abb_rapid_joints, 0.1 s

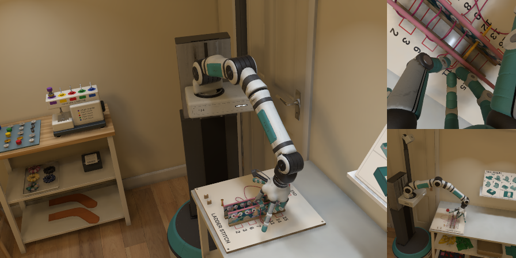R joints -17 65 64 -10 70 -66, 640 135 64, -27 -25 -93, 1 97 -26, 15, tips 0 -16 146, 113 -37 129, 9 12 147, -9 12 147, -112 -36 130. Torso joints 738. Base. Camera 1838 -166 1095, -88 4 -48, 9 99 -9
MoveAbsJ [-16.8,65.2,64.1,-9.5,70.4,-66.0], vmax, fine, tool0;
g_MoveTo 14.7;
Set_thumb [0.0,-15.8,146.4];
Set_index [113.0,-36.7,129.1];
Set_middle [8.8,12.1,146.8];
Set_ring [-8.7,12.5,146.7];
Set_little [-111.7,-36.3,130.3];
Set_torso [738.2];
Set_base [0.0,0.0,0.0];

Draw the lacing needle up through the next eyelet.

MoveAbsJ [-19.7,56.3,77.8,-15.8,59.7,-67.3], vmax, fine, tool0;
Set_thumb [0.0,-15.0,146.4];
Set_index [112.7,-36.3,129.3];
Set_middle [8.7,12.1,146.9];
Set_ring [-8.7,12.6,146.7];
Set_little [-113.4,-37.1,127.9];
